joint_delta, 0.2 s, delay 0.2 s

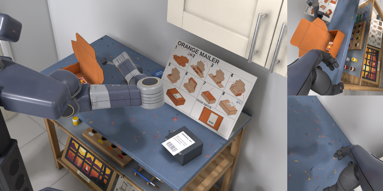R joints 69 94 -104 103 63 -48 50, 514 -311 872, -1 0 -100, 100 -5 -1, 84, tips 15 -3 124, 23 96 125, 6 96 125, -10 40 66, -21 39 59. L joints 81 38 -60 128 79 -101 -48, 349 210 917, 24 0 -97, -30 95 -8, 40, tips 15 -20 124, 23 -74 125, 6 -75 125, -10 -40 66, -21 -39 60. Torso joints 509. Base. Camera -778 -728 2039, 71 19 -68, 26 -96 0

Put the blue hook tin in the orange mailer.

R378475503321471436598501t500500500m500500500r500500500l500500499 L499502502500502500501499t500500500i501501501m500500500r500500500l500500500 T499 B500500500
